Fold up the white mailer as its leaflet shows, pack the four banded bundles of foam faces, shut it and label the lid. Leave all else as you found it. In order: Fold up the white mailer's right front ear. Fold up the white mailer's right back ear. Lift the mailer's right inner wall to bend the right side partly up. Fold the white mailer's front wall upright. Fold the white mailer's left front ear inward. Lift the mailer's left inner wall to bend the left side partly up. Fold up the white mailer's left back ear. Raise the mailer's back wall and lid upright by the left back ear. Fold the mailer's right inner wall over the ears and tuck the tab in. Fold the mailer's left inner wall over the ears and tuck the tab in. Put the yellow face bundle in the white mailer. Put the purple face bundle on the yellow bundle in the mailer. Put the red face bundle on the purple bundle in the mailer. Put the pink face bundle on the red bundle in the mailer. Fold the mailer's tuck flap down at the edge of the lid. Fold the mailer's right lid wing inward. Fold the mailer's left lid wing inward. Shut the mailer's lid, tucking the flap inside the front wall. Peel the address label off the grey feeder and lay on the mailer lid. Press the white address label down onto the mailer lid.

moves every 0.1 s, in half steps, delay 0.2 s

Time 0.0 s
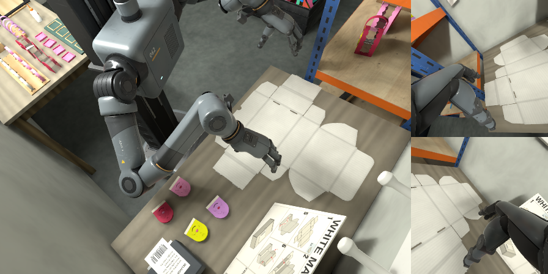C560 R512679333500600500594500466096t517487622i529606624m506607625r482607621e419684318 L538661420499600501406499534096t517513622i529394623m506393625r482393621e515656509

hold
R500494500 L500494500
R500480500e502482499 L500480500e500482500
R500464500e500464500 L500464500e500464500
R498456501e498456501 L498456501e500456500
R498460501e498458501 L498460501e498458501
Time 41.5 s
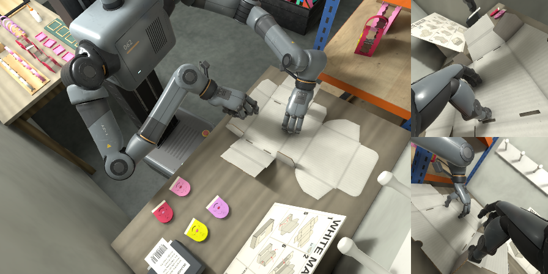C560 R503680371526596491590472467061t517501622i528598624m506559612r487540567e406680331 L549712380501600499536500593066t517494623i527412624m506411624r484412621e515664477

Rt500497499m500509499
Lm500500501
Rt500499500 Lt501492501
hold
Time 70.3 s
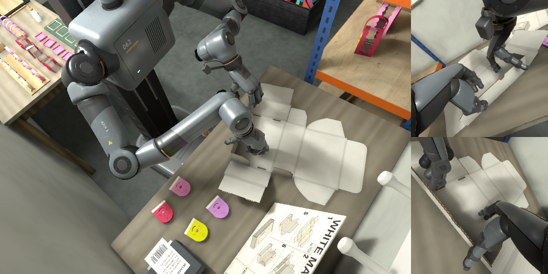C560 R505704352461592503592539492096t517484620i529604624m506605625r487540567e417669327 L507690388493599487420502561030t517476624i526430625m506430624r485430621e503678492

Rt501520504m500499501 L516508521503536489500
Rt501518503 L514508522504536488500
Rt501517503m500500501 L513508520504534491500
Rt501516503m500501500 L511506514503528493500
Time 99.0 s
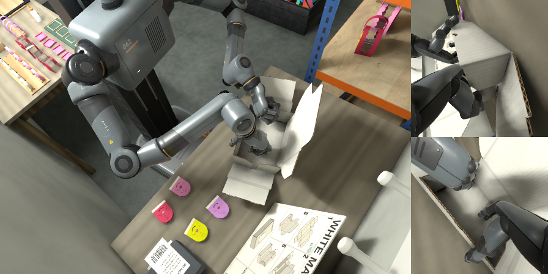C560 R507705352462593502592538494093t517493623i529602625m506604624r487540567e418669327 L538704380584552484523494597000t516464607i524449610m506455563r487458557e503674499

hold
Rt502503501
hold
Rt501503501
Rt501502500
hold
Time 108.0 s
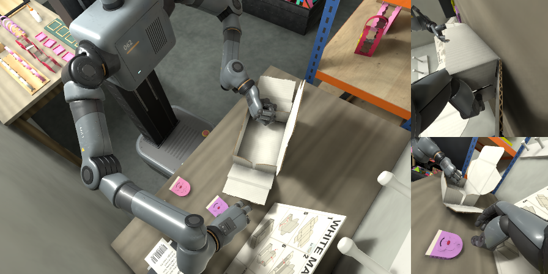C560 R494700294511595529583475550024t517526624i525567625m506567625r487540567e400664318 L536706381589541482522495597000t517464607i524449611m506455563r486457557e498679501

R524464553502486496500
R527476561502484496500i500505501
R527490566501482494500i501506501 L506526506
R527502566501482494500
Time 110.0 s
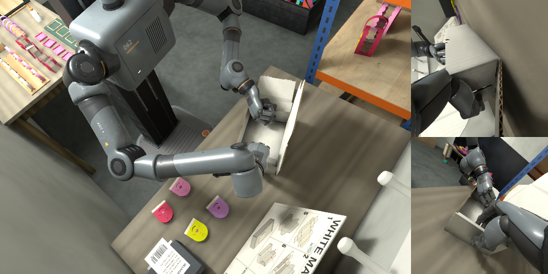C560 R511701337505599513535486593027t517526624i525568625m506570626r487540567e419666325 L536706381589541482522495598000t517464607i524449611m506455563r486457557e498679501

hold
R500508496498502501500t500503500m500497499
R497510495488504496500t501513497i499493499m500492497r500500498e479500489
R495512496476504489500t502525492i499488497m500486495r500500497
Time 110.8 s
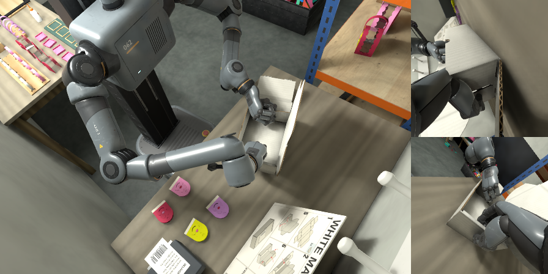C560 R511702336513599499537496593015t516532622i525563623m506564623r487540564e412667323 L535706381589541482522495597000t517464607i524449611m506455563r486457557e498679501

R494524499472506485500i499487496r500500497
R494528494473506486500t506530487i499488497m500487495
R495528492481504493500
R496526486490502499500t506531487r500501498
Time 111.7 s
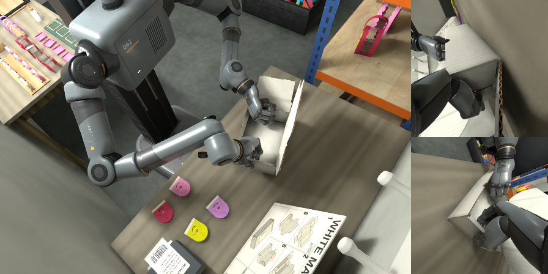C560 R510702337531591473541513590016t515530623i525563623m506563623r487542557e402670322 L535706381589541482521495598000t517464607i524449610m506455563r486457557e498680500

R498526482
hold
R498526482
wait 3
R498524482509496499500
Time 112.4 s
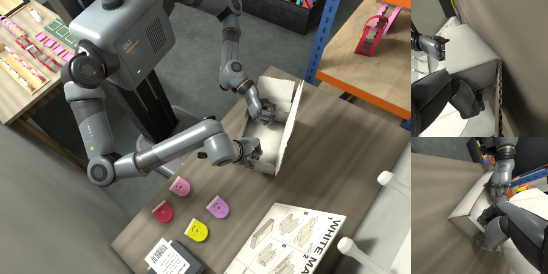C560 R510702337531591473541513590016t515531623i525563623m506563623r487542556e401669322 L535706381589541482521496598000t517464607i524449610m506455563r486457557e498680500

R496522479523490495500
R496520479531488493500
R498518482531488493500
R498518485530488491500t505526489i499484495r500501500
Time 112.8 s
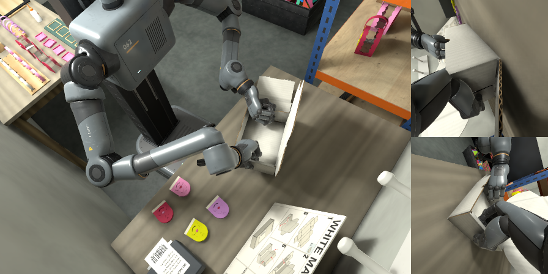C560 R509703336534592482537504593014t515532622i525563623m506563624r487542556e400670322 L535706381589541482521496598000t517464607i524449610m506455563r486457557e498680500

R499516487531486490500
R499514487534486490500
R500512488534486490500t505522491i498481494m500483492
R498510489534486490500 L510528505
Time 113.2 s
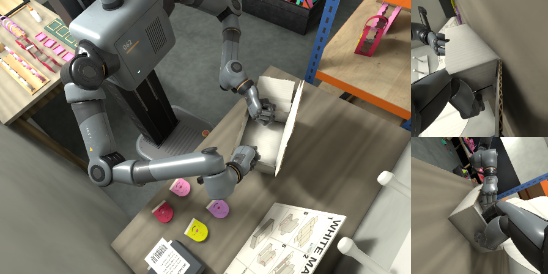C560 R509703335543590511526476594012t515536621i525566624m506565625r486543556e400673324 L535706381589541482522496598000t517464607i524449610m506455563r486457557e498680500

R499508491531486490500
R500508496520490494500
R502506499506498499500
R503506501489504505500
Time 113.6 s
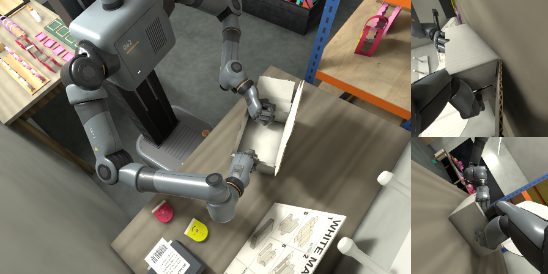C560 R509703334547581534515454588004t516540620i525560623m506560624r486543556e404675326 L535706381589541482522496597000t517464607i524449610m506455563r486457557e498680501

R504506502478510509500t504517493i499487495
R505508504471512511500
R506510506470514512500
R506512506468514513500
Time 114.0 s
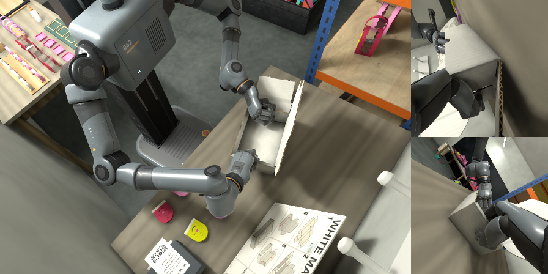C560 R509703334545586522521466592004t516540620i525560623m506560623r486543556e402674325 L535706381589541482522496597000t517464607i524449610m506455563r486457557e498680501

R506514506468514513500
R508516505468514513500
R508516505470514512500e500482488
R506516501481510507500
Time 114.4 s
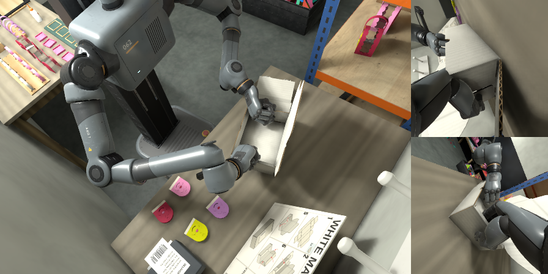C560 R509703335539592497532490594003t515539620i525558623m506559622r486543556e399672323 L535706381589541482522496597000t517464607i524449610m506455563r486457557e498680501

R506516499493504504500t504520492i499491496m500491495
hold
hold
R508518502488506507500t502511496i500496498m500495498
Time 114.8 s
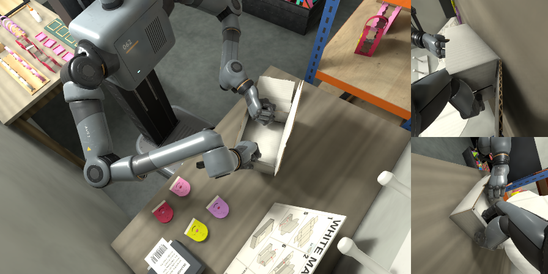C560 R509703336535592484537502593004t515537621i524557622m506558621r486543556e399669321 L535706381589541482522496598000t517464607i524449610m506455563r486457557e498680501

R509520506476512510500t501500500i500500501m500500501
R509520506481510507500t500499500i500501501m500501501
R508516502493504504500t500501500
hold
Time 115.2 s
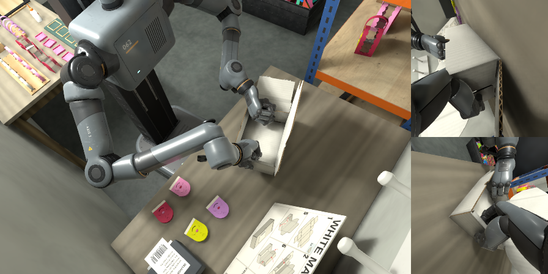C560 R509704336530591472541514590007t515534621i524557622m506558622r486543556e401668321 L535706381589542482522496597000t517464607i524449610m506455563r486457557e498679501

hold
R502504496t502497501i500504502m500502502r500497510 L512526504
R501504494i500501502m500499502
Rt502497502m500499502
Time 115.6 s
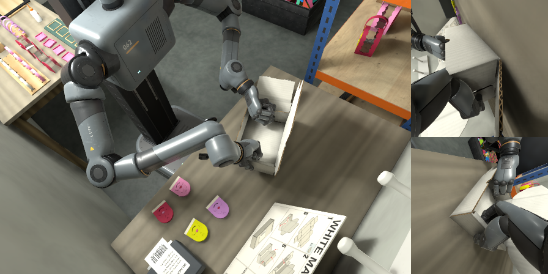C560 R510705336529591471542515590009t515533622i525558623m506559622r486543556e402668321 L535706381589542482522496597000t517464607i524449610m506455563r486457557e498680501

Rt501498501i500497501m500497501r500500504
R502508492i500495500m500501500
R501508490i500495500m500501500
Rt500506499i500496499m500496499
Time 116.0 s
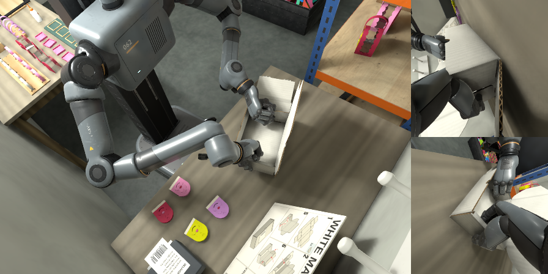C560 R509705336530591471541515590013t517529624i525559625m506559625r487540564e401668321 L535706381589542482522496598000t517464607i524449610m506455563r486457557e497680501

Rt502519494i499490496m500490496r500500499
Rt503530488i499484493m500484493r500500497
Rt504530486i499483492m500483491
R501508490i499483492r500500497
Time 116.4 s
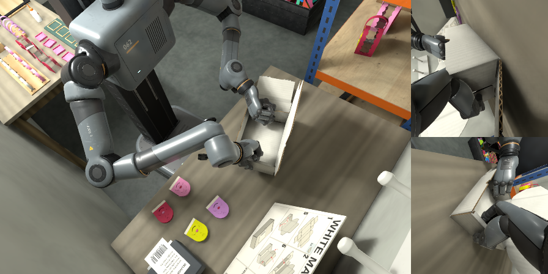C560 R509705336530591471541515590005t517535622i524557625m506557624r487540564e401668321 L535706381589542482522496598000t517464607i524449610m506455563r486457557e497680501

Rr500500497
hold
Rr500500497
hold
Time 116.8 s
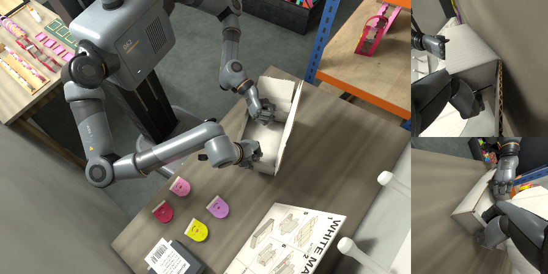C560 R509705336530591472541515590004t517536622i524556624m506557624r487540560e401668321 L535706381589542482522496598000t517464607i524449610m506455563r486457557e497680501

hold
R502506492507500503500r500501499
R502506492513498506500
R503504493517496508500
R504504495520494509500r500501499
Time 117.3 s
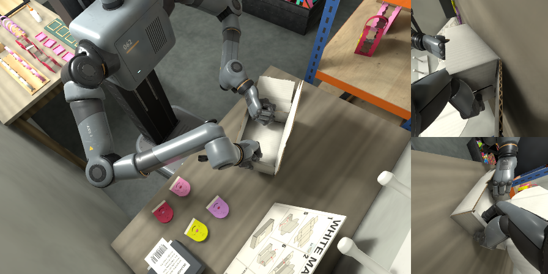C560 R509705336529592475540512591004t516536622i524556624m506557624r487541558e401668321 L535706381589542482522496597000t517464607i524449610m506455563r486457557e498680500

R505504497519496507500
R505504497519496507500
R505504497520496506500 L513526506
R505506497520496509500
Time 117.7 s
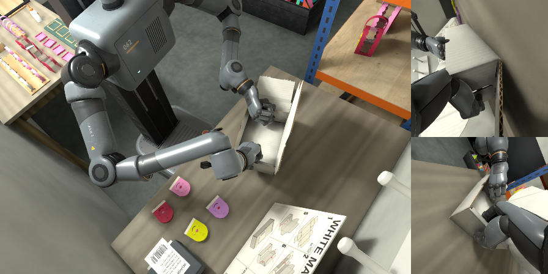C560 R509705336525596488537502593003t517536622i524556624m506557624r487542557e404668321 L535706381589542482522496597000t517464607i524449610m506455563r486457557e498679501

R506510498514498510500
R506514498508500509500
R506514498505502508500
hold
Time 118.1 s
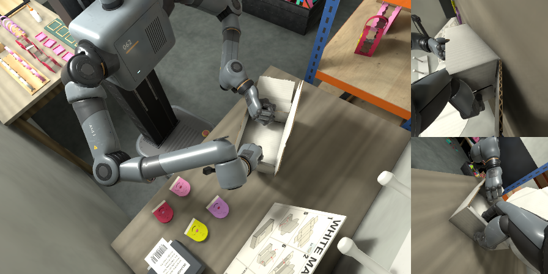C560 R509704336522598499534494594003t516535622i524555624m506555624r486543556e407667322 L535706381589542482522496597000t517464607i524449610m506455563r486457557e498679501

hold
R506522498t504523491i499489495m500489494r500500501
R506530498t501508498i500496499m500496499
Rt500499500i500501500m500501500
R505530497i500502500m500502500r500500501
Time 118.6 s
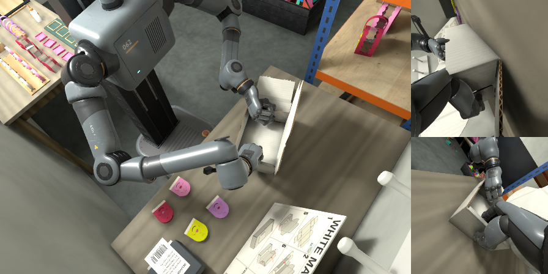C560 R509704336521598499534494594003t516535622i524554624m506555624r486543556e408667322 L535706381589542482522495598000t517464607i524449610m506455563r486457557e498679501

Rt500499500i500503500m500503500r500500501
Rt500500499i500503500m500503500
Rt500497499i501507500m500507500r500499502
Rt501496500i501507500m500507500r500498507
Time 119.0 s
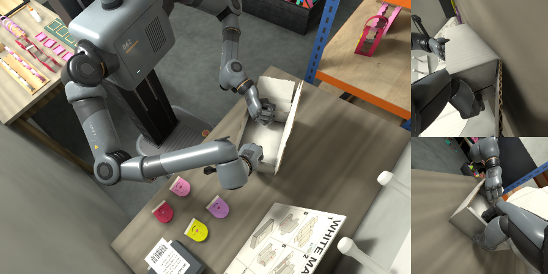C560 R510705336521598499534493594009t516531623i524556624m506557624r486543555e408667322 L535706381589542482522495598000t517464607i524449610m506455563r486457557e498679500

R503526493t501496501r500498508 L511526503
R500528493t501498502i500503501r500498514
R500530493t500501501r500499513
R501532494r500500514
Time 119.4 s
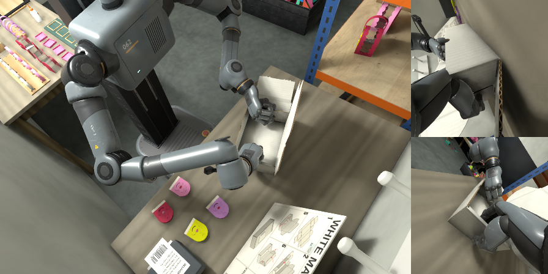C560 R510705336521598500534493594020t517527623i525563624m506564624r487542556e408667322 L535706381589542482521495598000t517464607i524449610m506455563r486457557e498680500

Rt500502500
Rr500501511
R504538500r500502512
R506536501r500502512 L512524504t503485492i499515488
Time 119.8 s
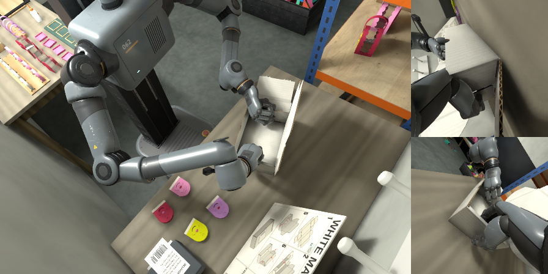C560 R509704336522597500535492593020t517528624i525565625m506565624r487539562e407667322 L535706381589541482522495598000t517464607i524449610m506455563r486457557e498680500

R506530501r500503512 L514514503501500490500t501495498i500506497
R506524501r500504512 L515504505504500495500t500501500i500499500
Rr500505512 L515500505505498504500t500502500
L513500501505496511500t500502500i500498500
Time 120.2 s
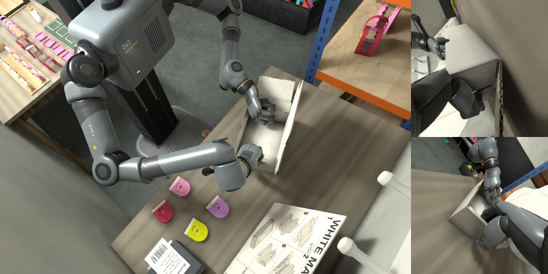C560 R509704335523597500535492593020t517528624i525565625m506565624r487538565e407668322 L535706381589542482522495597000t517464607i524449611m506455563r486457557e498679500

Rr500504509 L507502496503496512500t500502500i500498500
L502502496504498510500t500505500i501493500m500500502r500501501
R497528499 L498486497505498511500t500511501i501487499m500501505r500501505
Rr500503507 L496468500506496513500t500513500i501487498m500502507
